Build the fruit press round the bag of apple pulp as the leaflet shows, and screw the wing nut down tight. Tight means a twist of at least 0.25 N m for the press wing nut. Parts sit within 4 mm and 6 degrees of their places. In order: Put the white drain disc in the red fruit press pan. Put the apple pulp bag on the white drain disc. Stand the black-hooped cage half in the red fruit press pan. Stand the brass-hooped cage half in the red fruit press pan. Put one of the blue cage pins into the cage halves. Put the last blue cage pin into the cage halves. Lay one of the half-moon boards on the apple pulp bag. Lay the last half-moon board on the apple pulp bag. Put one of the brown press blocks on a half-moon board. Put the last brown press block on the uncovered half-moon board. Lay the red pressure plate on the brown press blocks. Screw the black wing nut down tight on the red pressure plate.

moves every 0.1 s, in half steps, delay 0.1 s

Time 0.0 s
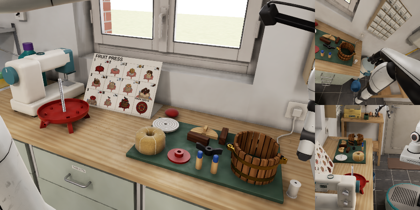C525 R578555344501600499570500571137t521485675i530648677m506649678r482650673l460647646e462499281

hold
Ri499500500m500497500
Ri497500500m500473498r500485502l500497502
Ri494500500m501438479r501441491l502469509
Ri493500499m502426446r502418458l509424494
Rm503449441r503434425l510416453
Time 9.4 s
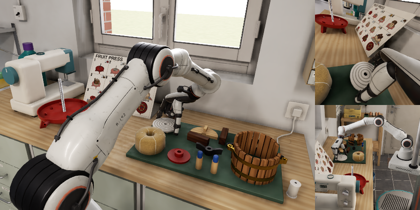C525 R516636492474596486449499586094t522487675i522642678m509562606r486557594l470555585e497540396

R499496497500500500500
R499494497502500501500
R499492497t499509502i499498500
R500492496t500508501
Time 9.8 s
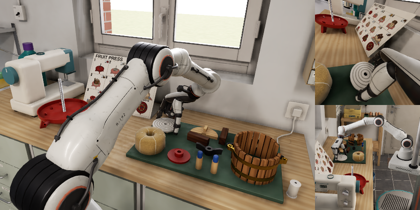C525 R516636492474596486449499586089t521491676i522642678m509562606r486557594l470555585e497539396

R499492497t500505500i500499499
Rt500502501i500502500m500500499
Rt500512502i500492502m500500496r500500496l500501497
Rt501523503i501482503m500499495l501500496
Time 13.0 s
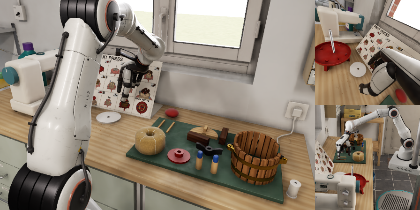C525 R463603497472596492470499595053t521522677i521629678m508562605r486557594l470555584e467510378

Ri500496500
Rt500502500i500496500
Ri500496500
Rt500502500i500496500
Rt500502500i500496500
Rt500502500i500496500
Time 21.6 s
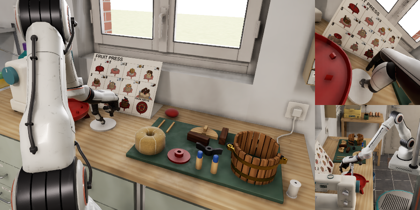C525 R443635501514597521556475579021t522537676i522596678m508562606r486557594l470555584e440513383

R492504441498510499500
R491504440498512499500t499497501
R491502440497512501500t499496501
R491502440497510501500
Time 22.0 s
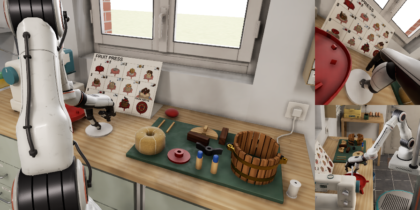C525 R441635488515597520562475574022t521536676i522596678m508562606r486557594l470555584e438510377

R492502441498510499500
R491504440498512499500
R491504440498512499500
R491502440497512501500
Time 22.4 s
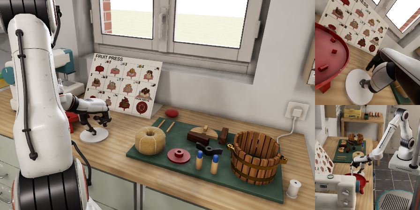C525 R438635476517597518568475569022t521536676i522596678m508562606r486557594l470555584e437507372

R490502441497512501500
R490504441498512499500t500496501
R488504440498512499500
R488502440498512499500
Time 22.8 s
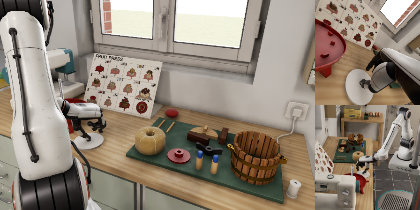C525 R436635464518597517574475562022t521536677i522596678m508562606r486557594l470555584e436505367

R490502441497510501500
R491504447497510501500
R492504452498510499500
R494504468
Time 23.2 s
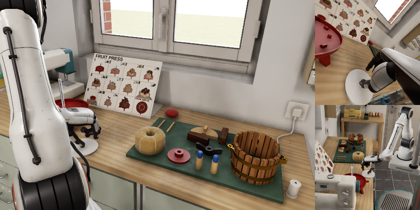C525 R433635453520597515579475557023t522536677i522596678m508562606r486557594l470555584e435504363

R498504485497502501500t499496501
hold
R502502497
hold
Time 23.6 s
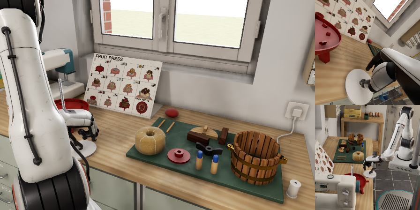C525 R433635451519597514579476556022t521536677i522596678m508562606r486557594l470555584e435504362

R503502495
R501502491
R499504490t499496500
R497504489
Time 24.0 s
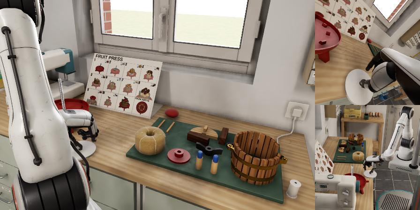C525 R432635450519597514579476556022t521536677i522596678m508562606r486557594l470555584e435503362

R498502492
R500498496
R500486496501500498500t499496500
R495466492
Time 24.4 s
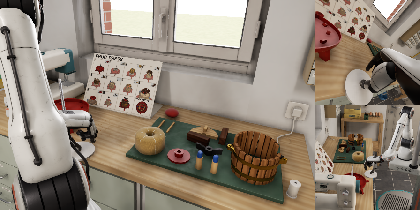C525 R432634449520597514579476556026t521533677i522596678m508562606r486557594l470555584e435503360

R482464487505500492500t501504500i500499500
R466478476514500478500t501509499i500495499m500500497r500501498l500501498
R451494465519500470500t501505500i500499500m501500500r500501500l501500500
R445502460522500469500t501504499i500496499m500500499r500500499l501500500
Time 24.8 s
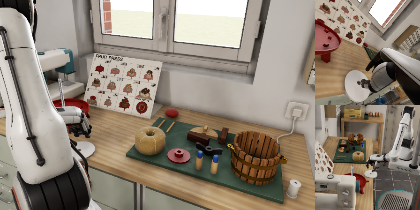C525 R426629444532592523575460553018t521539676i522593677m509562604r486557593l470556583e429504359

R446508459522500469500t500500501i499501500m500500502r500500501l500500501
R449512461520500468500t500502500i500498500m499500500
R456518465520500468500t500500501i500501501m500500501l500500501
R466524472521500471500t500504499i500498500l501500500
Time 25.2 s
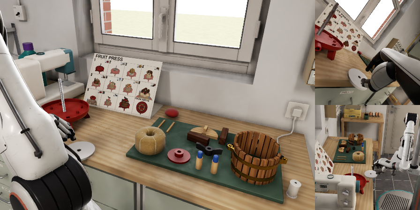C525 R415630437553577537562436544017t522540677i522593678m509562605r486557594l469556584e409515364

R475530475521500471500t500509498i500493498m500500496r500500496l501500497
R481534478522500469500t500501500i499500500m500500501r500499500l501500500
R482538479522500469500t500503500i500498500m499500500r500500499l500500499
R484540480522500469500t500497501i499503501m500500503r500500502l500500502
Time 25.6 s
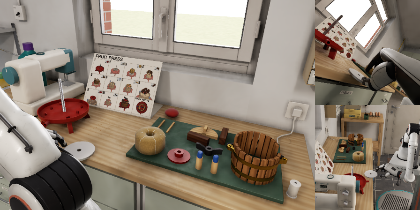C525 R410635432568556547545417532011t521544676i522591678m509561604r486557592l470556583e391533368

R485538483521498471500t500499500i499500500m500500501l500500501
R488536485519498474500t500504499i500495499m500500499r500500499l500500499
R493528489513500482500t500500501i500501500m500501500r500500501l500500501
R499514494505500492500t500503499i500497499m500500499r500500499l501500500
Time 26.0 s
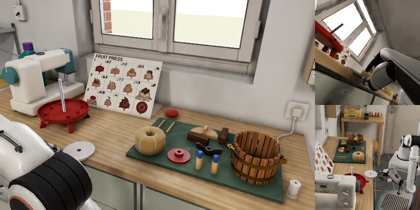C525 R407641429577535554529406520009t522546676i522590677m509562604r486557593l470556584e380552370

Rt501506498i501494498m500500496r500501496l501501497
Rt500497500i500500501m500500501r500500501l500500501
Rl500500502
R503500499
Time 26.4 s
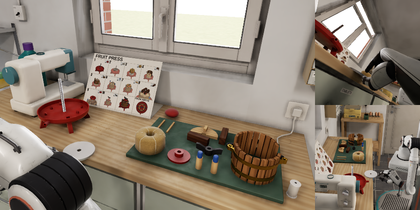C525 R407642429577534554528406520010t522544676i522590678m509561604r486557593l470556584e379553370

hold
R504502500
hold
hold
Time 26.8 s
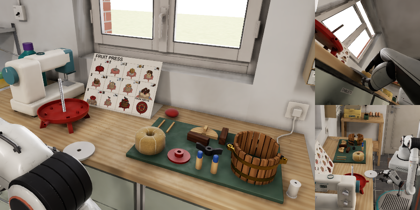C525 R408642429577534554528406520013t521543676i522591678m509562605r486557594l470556585e379553370

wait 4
R514498509
R524498518
R529498521
R528498520
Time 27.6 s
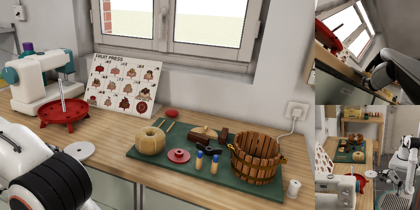C525 R411642432577534554528406520013t521543676i522591678m509562605r486557594l470556585e381552373

R529498518
R527498517
R517498511
hold
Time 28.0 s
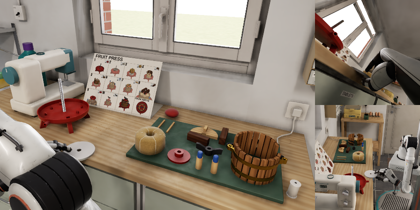C525 R417642436577534554528406520013t521543676i522591678m509562605r486557594l470556585e383551377

hold
hold
Rt500504500i500494500
hold
Rt500504500i500494500
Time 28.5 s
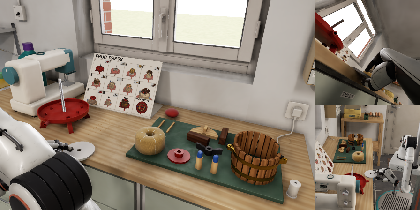C525 R416642436577534554528406520009t521545676i522587678m509562605r486557594l470556585e383552377

Rt500504500i501494500
Ri501494500
Rt500501500i501494500
Rt500498500i501494500
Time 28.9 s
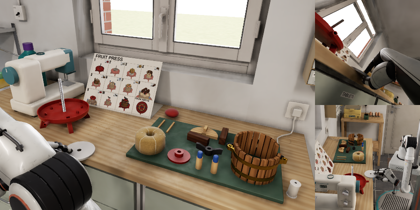C525 R416642436577534554528406520001t522548677i523580679m509562605r486557594l470556585e383552377

Rt500501500i500498499
Rt500510497i501491496m500500498r500500498l500500498
Rt502518495i503484493m500499495r500500496l501500496
Rt502522493i504479492r500500496
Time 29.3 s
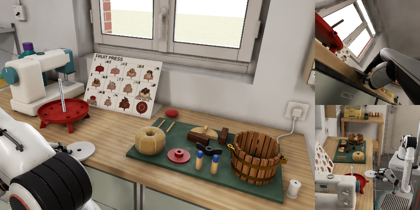C525 R416642436577534554528406520000t521549676i523576678m509562604r486557593l470556584e383552377

Rm500500495r500500496l501501496
Rm500500495r500500496l501501496
Rt501521493m500500496r500500496
Rm500500496r500501496l500501497
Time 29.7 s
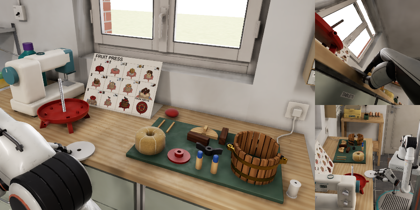C525 R416642436577534554527406520000t522550676i525575678m509561597r486557587l470557578e383552377

Rm500500496r500501496l500501497
Rm500500496r499501496l500501497
R503490499m500501497r499501497l500501497
R503472499502498501500
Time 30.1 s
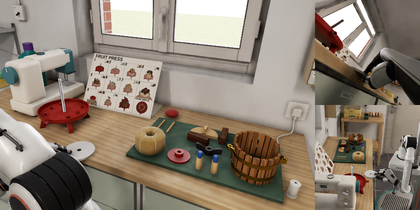C525 R416642436577534554527406520000t522550676i525575678m509561592r486558582l470558574e383551377

R504448500501498503500m500502498r500502498l500501498
R505428503498500503500
R513422513495500508500
R527428529489498517500t504517494i503478490r499502499
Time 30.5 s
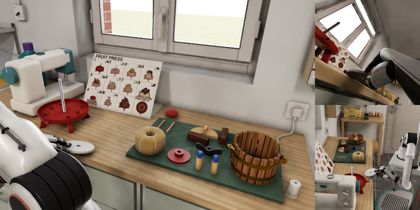C525 R417629437576536554530407521000t520554675i525576678m509564590r486559580l469559572e391537373

R538436538482498524500
R541446540480498528500
R541454540480498528500
R540460537480496528500
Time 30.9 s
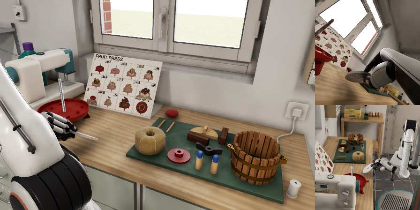C525 R424618445566557549546418534000t521554675i527576678m509564589r485561579l469560572e411516368

R538464533479496529500
R536468530477496528500
R534470528477494528500t505516495
R533474526477494528500
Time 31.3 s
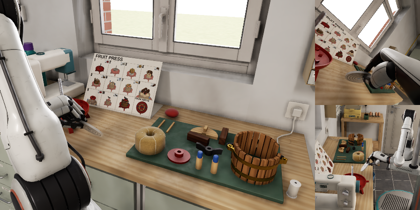C525 R432612452550577539560436548000t521554675i527576678m509564589r485561579l469560572e431503358

R532476525479496529500
R530478524477494528500
R531478522479492527500
R531480522479492527500
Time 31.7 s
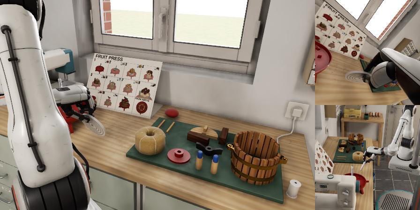C525 R438608457531592526569460560000t521553675i527576678m509564589r485561579l469560572e445499348

R531482522477492528500t506517494
R532482520477492526500
R532482520477490526500
R530484519478488524500
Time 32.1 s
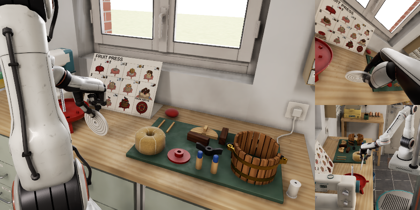C525 R443606460511599509571486569000t522553675i527576678m509564589r485561579l469560572e450498343

R530484519478486524500
R530486516477484521500
R528486515478482519500
R526488514479480518500t506517494
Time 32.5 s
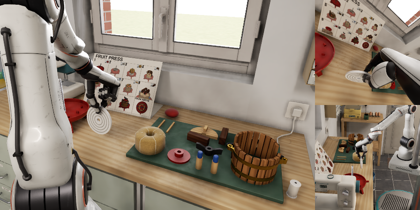C525 R449603464494599491562511577000t522553675i527576678m509564589r485561579l469560572e452498346

R526490512478478517500
R524490510479476515500
R524492510479474515500
R522494509478474512500
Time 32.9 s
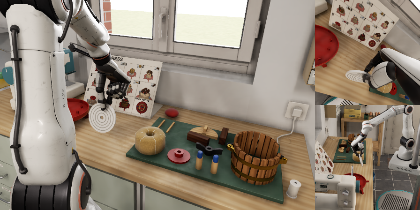C525 R453601465485595472546531583000t523553675i527576678m509564589r485561579l469560572e454500356

R521494508479474511500t507517494
R518494504479472511500
R517498503479472508500
R517500503478472505500
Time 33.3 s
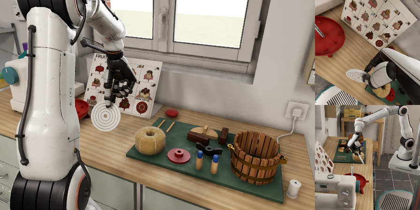C525 R458600466486588454525548584000t524552675i527575678m509564589r485561579l469560572e456504368

R515500502478472505500
R513500501479472503500
R513500501480470502500
R512502500482468503500
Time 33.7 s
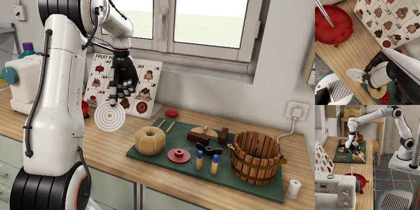C525 R462600467495579438506562578000t524552676i527575678m509564589r485561579l469560572e458510380

R511502497483468501500
R511502497482468498500
R509500496483468497500
R509500494483468497500
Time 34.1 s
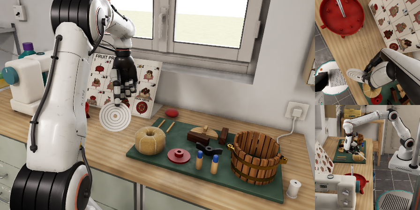C525 R465600466512570429488572569000t524552676i527575678m509564589r485561579l469560572e458516389

R509500494486466496500
R509502494486466496500
R508502491485466493500
R506500490485468493500
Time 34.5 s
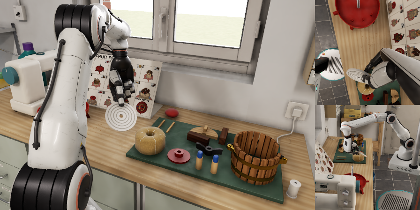C525 R468600466532561428475579556000t524552676i527575678m509564589r485561579l469560572e456520393

R505500489485468493500
R507502488486468491500
R507502485486468489500
R505502484487468487500
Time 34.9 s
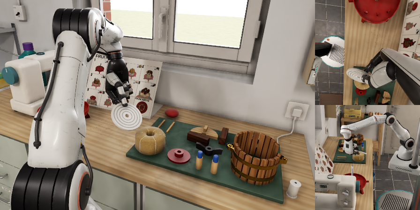C525 R471600464553552433468586540000t524552676i527575678m509564589r485561579l469560572e452521395

R504504482487468487500
R504508482488468485500
R506512483487470483500
R507514481487470483500
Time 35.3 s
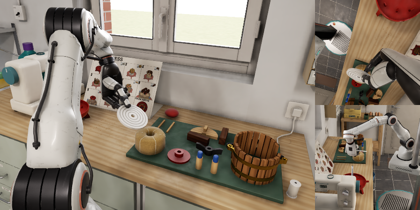C525 R473601461573539444469592524000t525552676i527575678m509564589r485561579l469560572e448520394

R508516479489470484500
R508518479492470483500t506519494i500479491
R508522479493470481500
R509524478493470481500
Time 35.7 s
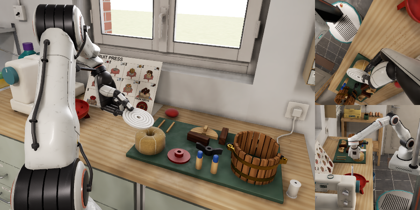C525 R476605458589524460479597510000t525552676i524575678m509564589r485561579l469560572e444518391

R509522478493474481500i503482492
R507518481495478485500
R506512487496484491500t502519493i503481492
hold
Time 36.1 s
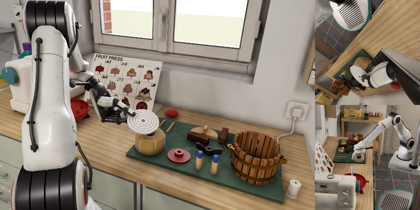C525 R478609456597510477490599502000t527552676i523575677m509564590r485561579l469560572e441516388

R502500497
hold
hold
Rt500519493
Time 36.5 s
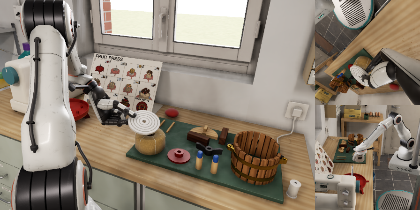C525 R479609455597509478491600502000t527552676i523575677m509564590r485561579l469560572e441516388

R499498497501500498500
R500496496
R499496494
hold
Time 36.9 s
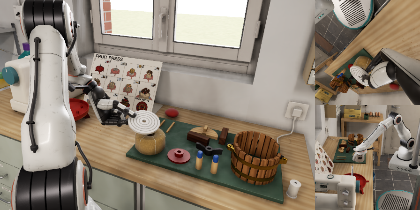C525 R479609455597509479491600502000t526552676i523575677m509564590r485561579l469560572e441516388

hold
R501500498t500518494i504480492
hold
hold
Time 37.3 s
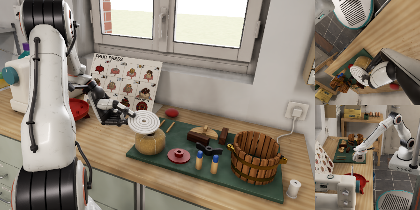C525 R478609455597509479491600502000t526552676i524575678m509564590r485561579l469560572e441516388

Rt499518493
hold
hold
hold
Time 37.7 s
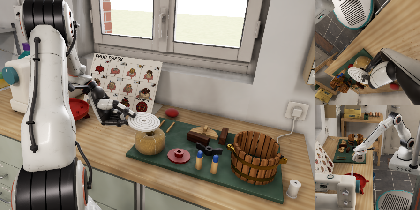C525 R478609455597509478491600502000t525552676i525575678m509564590r485561579l469560572e441516388

hold
hold
R499518502497500493500
R497538505495500490500
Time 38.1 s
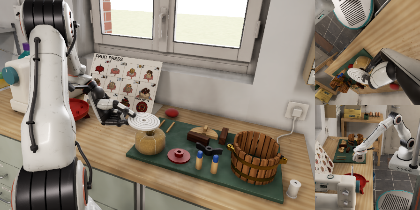C525 R478610455597507478493600501000t525552675i525575678m509564589r485561579l469560572e440518389

R496550507492500486500
R497546505494498487500
R499538502495498490500
R498526499497500493500
